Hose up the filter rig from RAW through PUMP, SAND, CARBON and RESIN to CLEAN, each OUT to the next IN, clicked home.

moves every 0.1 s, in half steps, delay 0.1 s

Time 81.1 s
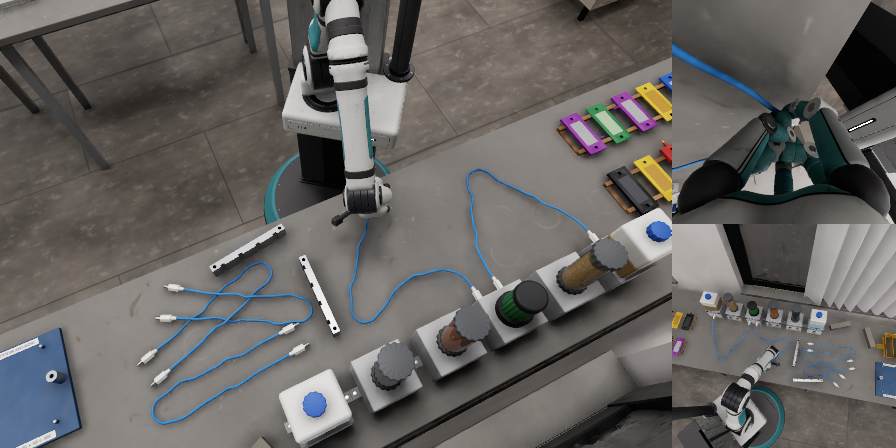C564 R526761395521587545536451579021t500524608i507499642m484482581r504493626l489497645e497638443

R540474490500538500500
R544484491500536500500
R548488493501538498500
R548492493501538498500
R548492493500538500500
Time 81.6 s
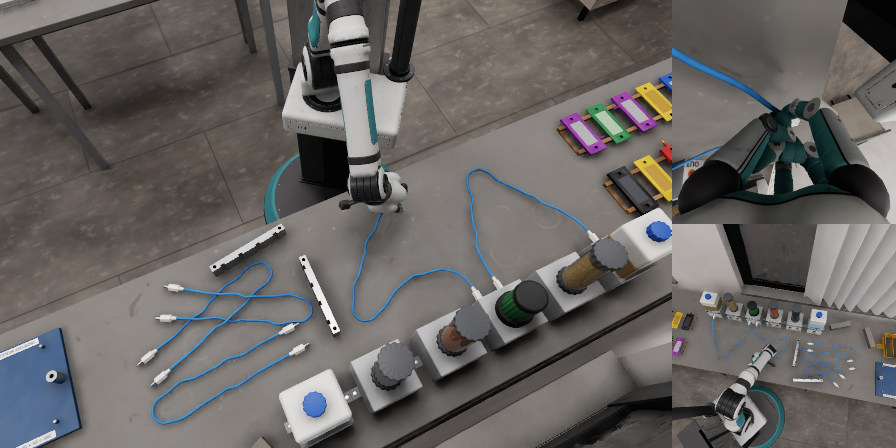C564 R538756392535587536561450561021t500524608i507499642m484482581r504493626l489497645e498637447

R549494494498538499500
R551494495498538499500
R552496496498536499500
R555496496498536499500
R555498496500538500500
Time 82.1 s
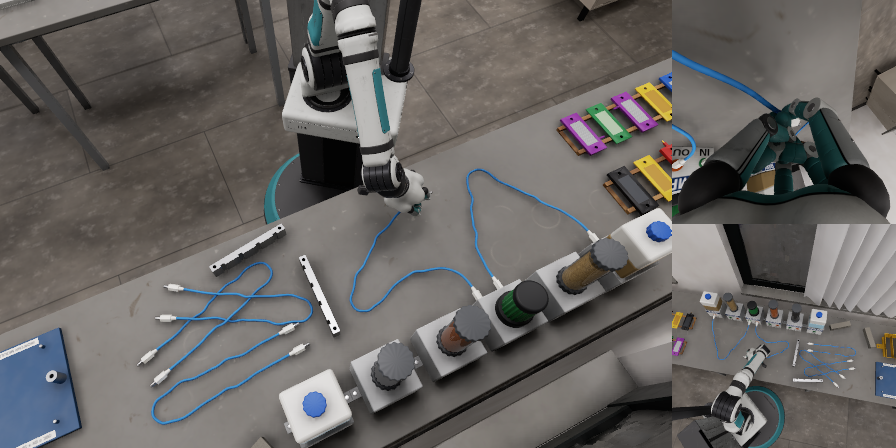C564 R551755390544587522578451539021t500524607i507499642m484482581r504493626l489497645e498636451

R555498496501538498500
R557498497500538497500
R558498498498538499500
R558498498498538499500
R560500497500538500500
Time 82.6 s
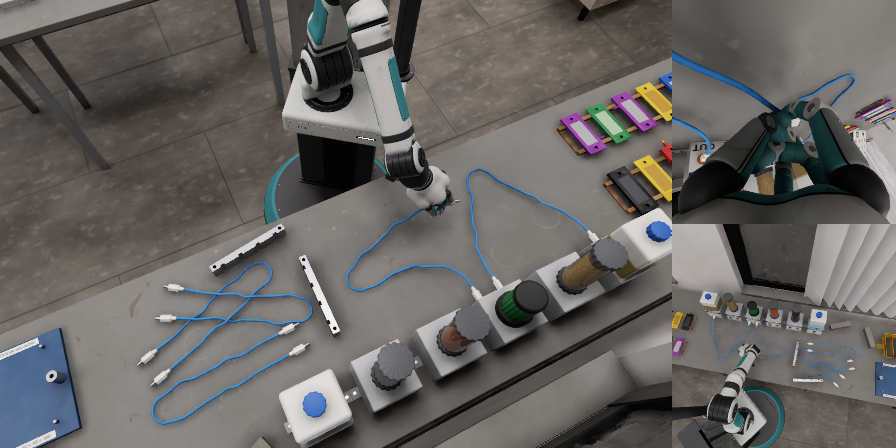C564 R567755388549587506586450510021t500524608i507499642m484482581r504493626l489497645e501635454

R561500498500536500500
R564500498498536499500
R564500495498538499500
R564500495500538500500
R562500494500536500500
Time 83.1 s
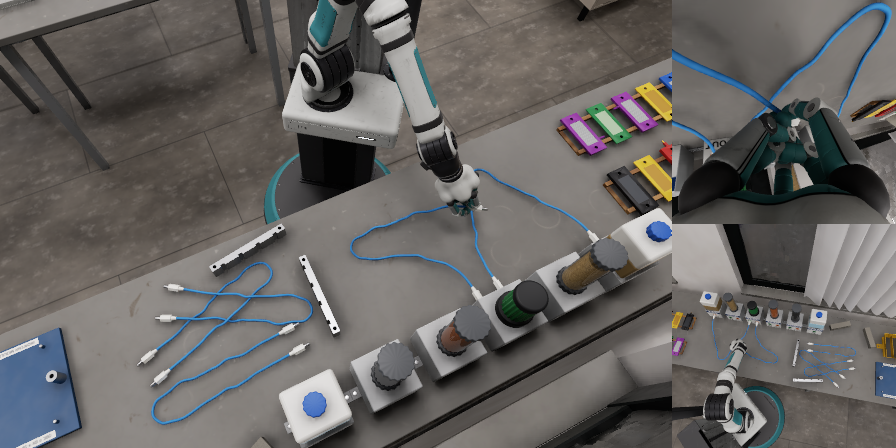C564 R585755386548587488584451480021t500524608i507499642m484482581r504493626l489497645e505636455

R559500494498534499500
R555500493500532497500
R550500493501530498500
R549502491500528500500
R549502491498528499500
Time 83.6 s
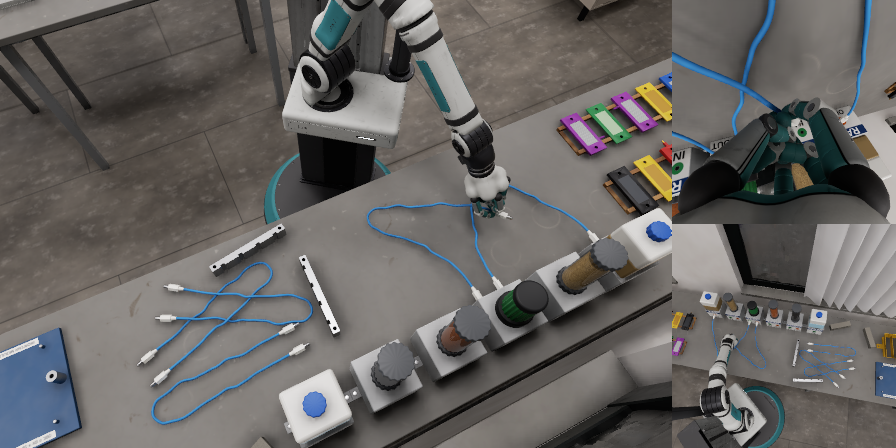C564 R602756383541587473573451453021t500524608i507499642m484482581r504493626l489497645e516639452

R550502490500528497500
R551504485501530498500
R554508478500534500500
R554514470498536499500
R549516461498538499500
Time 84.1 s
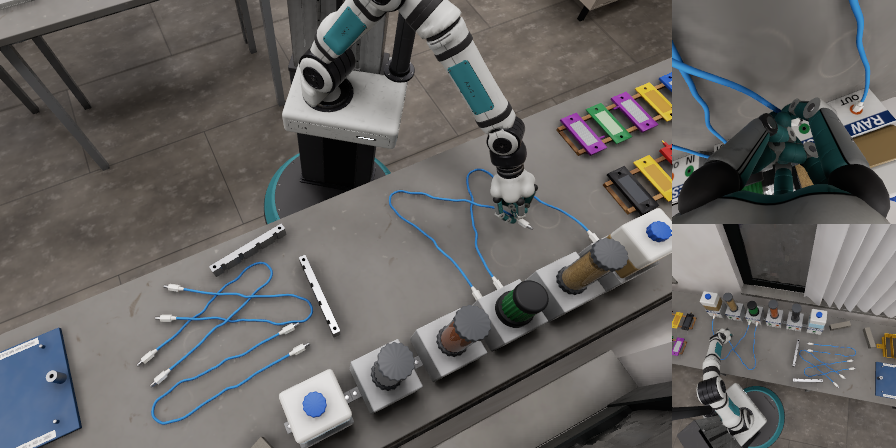C564 R617758378532587462557450435021t500524607i507499642m484482581r504493626l489497645e529645448

R542516454500536500500
R536510452500530500500
R529504454498520499500
R520500463498510499500
R512498474
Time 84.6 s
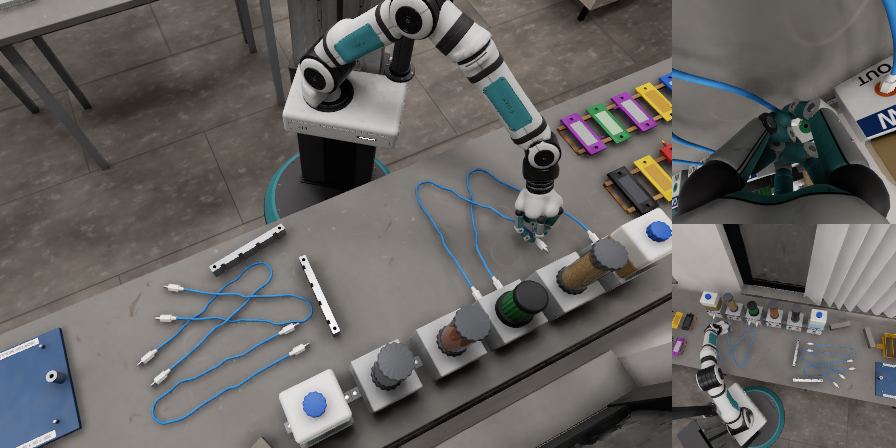C564 R627762366521587455538450422021t500524608i507499642m484482580r504493626l489497645e540655441

R506496489
R501498498
hold
hold
hold
R501496498503502500500
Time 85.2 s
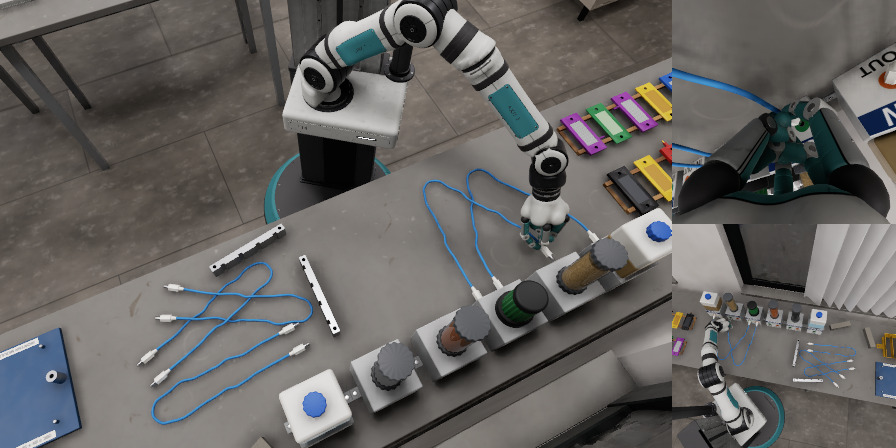C564 R628762363521587455538450422021t500524608i507499642m484482580r504493626l489497645e541656440

R504494495506504499500
R506496492
R504498491
R504496491
R504492491498502499500
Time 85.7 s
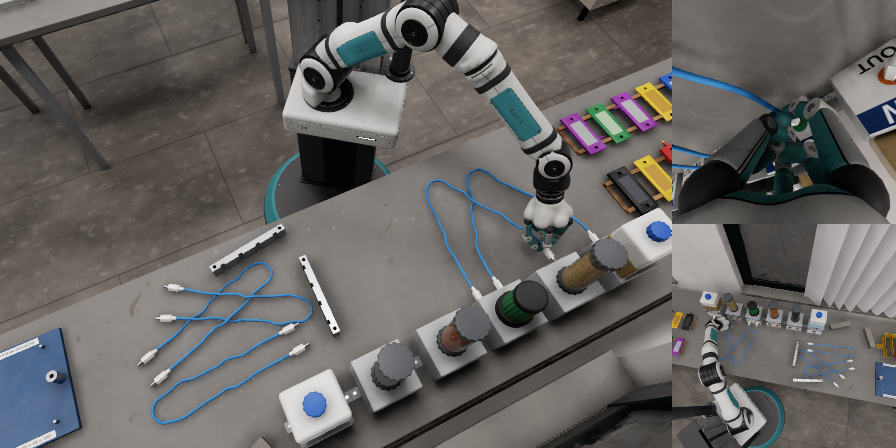C564 R630762362521588456537452420021t500524607i507499642m484482580r504493626l489497645e542657439

R506492489497502498500
R505492486
R504492488
R502494491498500499500l512504493
Ri486507489
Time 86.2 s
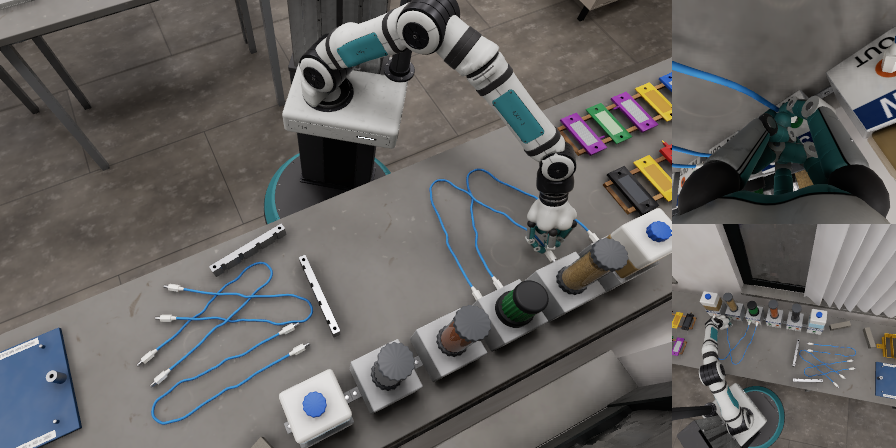C564 R631760360521587455536451421022t500524607i506495642m484482580r504493626l489493645e543658438

R499498494
hold
hold
R502494484
R506492475
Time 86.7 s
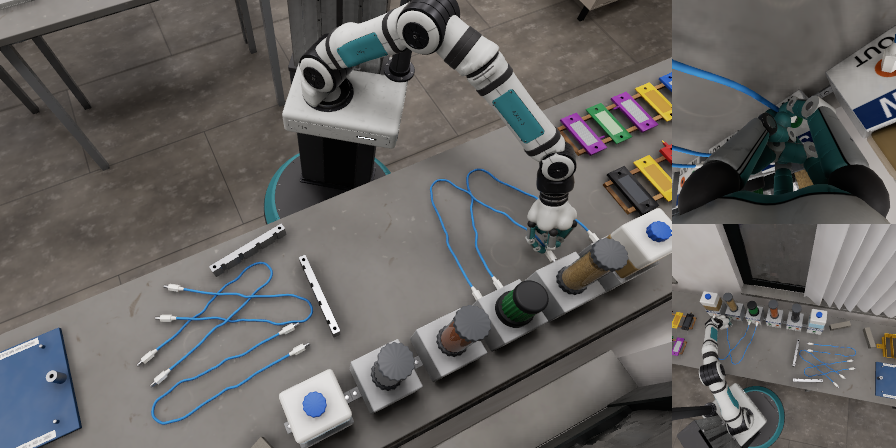C564 R631760359521587455536451421022t500524608i507495642m484482580r504492625l489493645e543658438

R508492469
R510490463
R511492461
R514494458
R509498467
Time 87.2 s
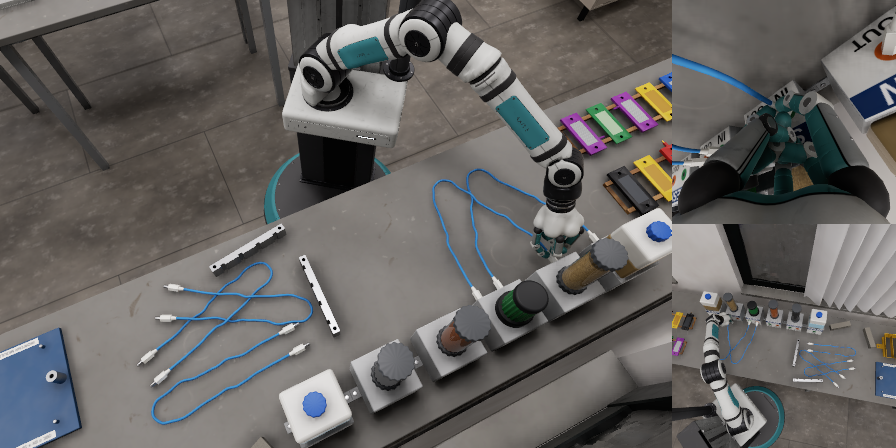C564 R633759354520588456536452420022t500524608i507486643m484482580r504493626l488485646e544661435

hold
R505502474
hold
hold
R499506492
R491510508
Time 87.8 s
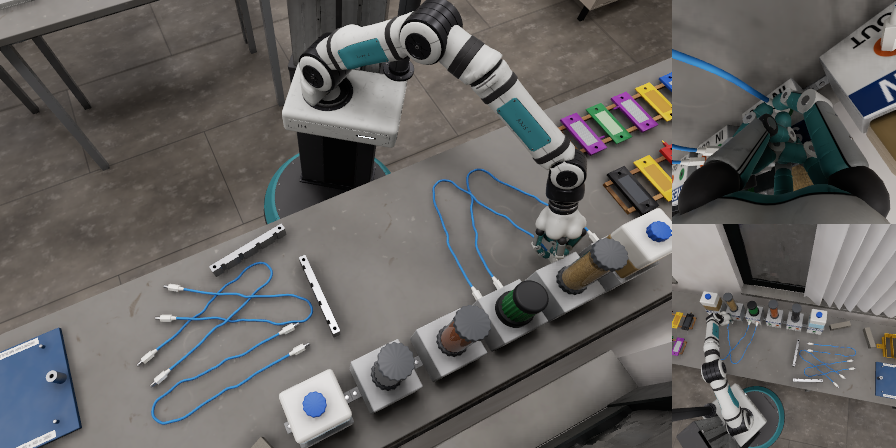C564 R634758354520588457536452420022t500524607i507482643m485482580r504493626l488481646e545663434

R487512520
R484512525l512509493
R489508519i484506489l512501494
Ri484501489l511495494
R494500505l511494495
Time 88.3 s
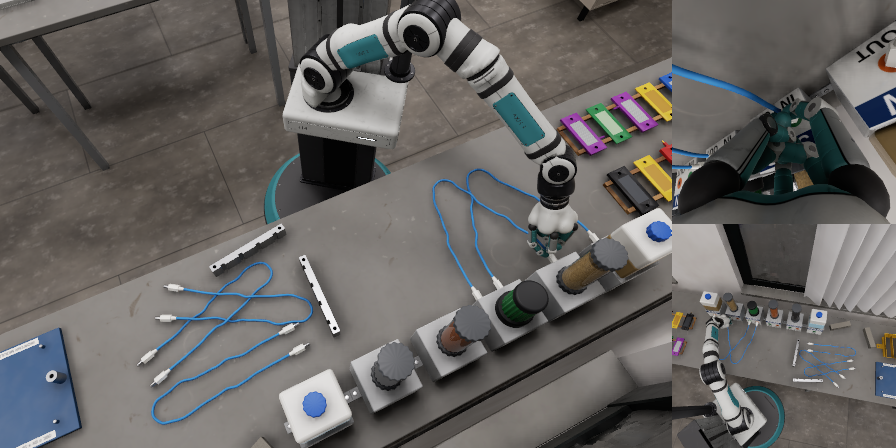C564 R632761358521587455535450421022t500524607i508500642m485482580r504493626l490499644e543659437

Rl511494495
R495500506i503499499l495497499
Ri511498500l489498500
Rl489498500
Ri512496502l489498500
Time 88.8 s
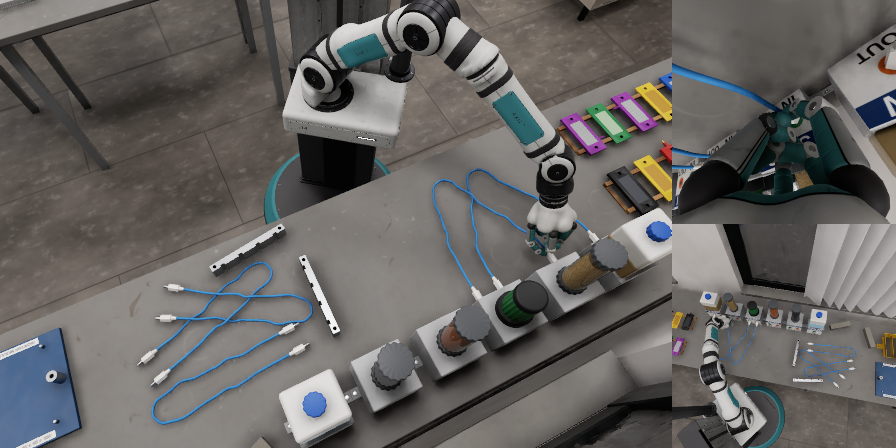C564 R631761359521587455535450421022t500524608i509499641m485482580r504492626l487497643e543658438

Ri504498504l499499502
Ri499499504l503499503
Ri496500503l506500502
Ri497500501l505500501
hold
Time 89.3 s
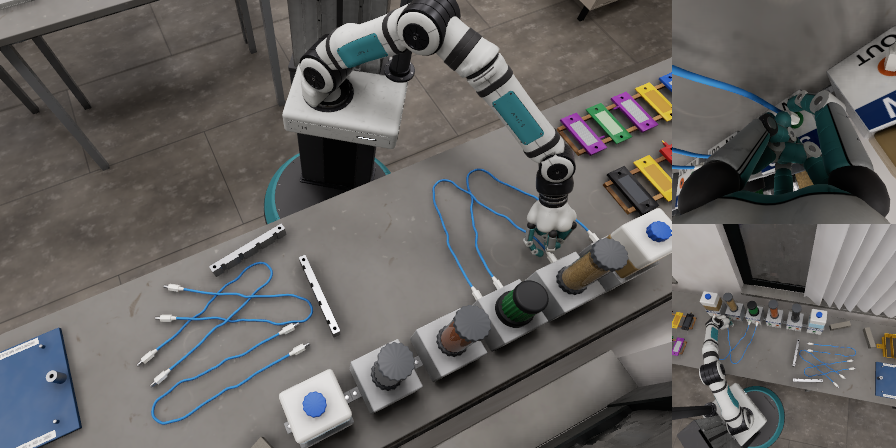C564 R631761359521587455535450421022t500524607i517495646m485482580r504493626l481495646e543658438

hold
R491466516500502500500
R481438533500506500500
R461438553500514500500
R442464562499524502500i499500501
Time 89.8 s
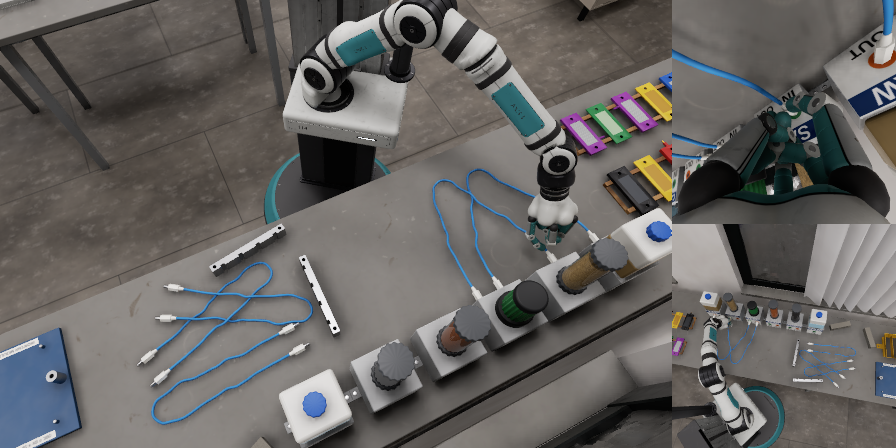C564 R629755362520587454534450420022t500524608i516495646m485482580r504492625l484495647e540654441

R419484542499528502500
R400496513500530500500
R392500497500530500500
R392502492500530500500
R393502490502530501500
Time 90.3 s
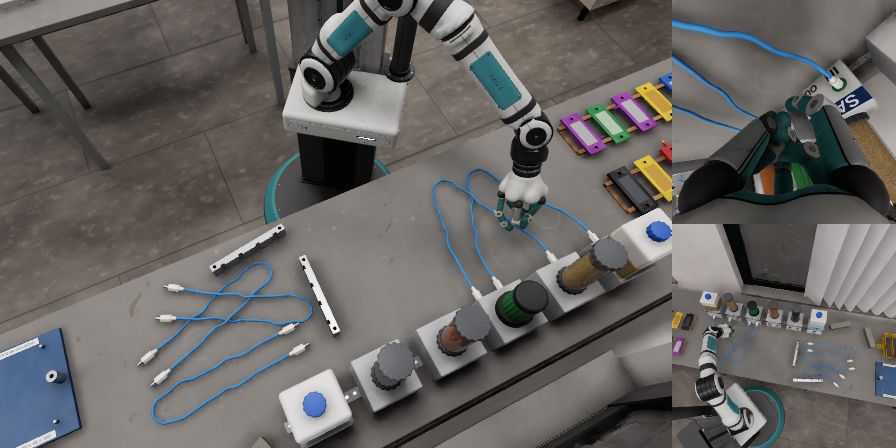C564 R604750369507586450511449414022t500524607i515495647m485482580r504493626l485495647e525643450

R392502487502530501500
R394500486499530502500
R392502485499528502500
R393502483500528500500
R393502483500530500500
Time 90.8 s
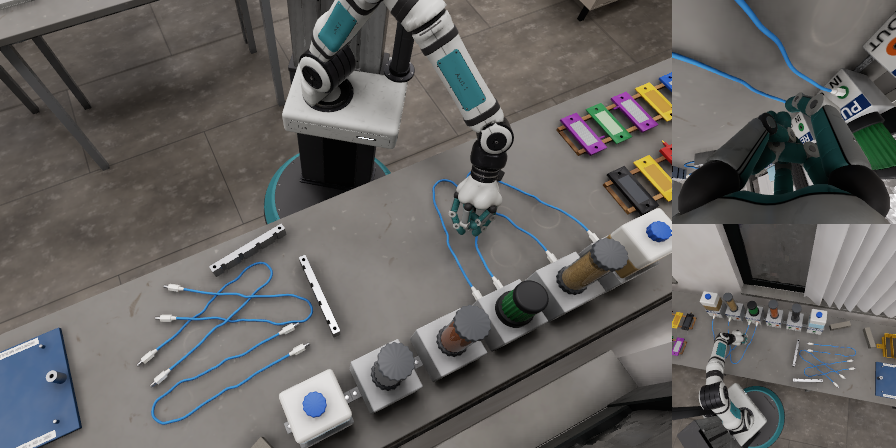C564 R574751365494586450487450414022t500524608i515495647m485482580r504492625l485495647e514638452

R395502484499530502500
R395502484500530503500
R394502481502530501500
R394502481500530500500
R394502481499528502500
